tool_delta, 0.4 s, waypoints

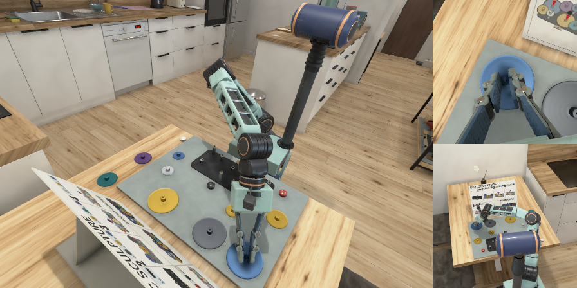R 128 571 285, 2 85 -52, -100 0 -3, 15. Base. Camera 1372, 5 61 79, 100 -9 0

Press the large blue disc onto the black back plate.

R506500490500500500485
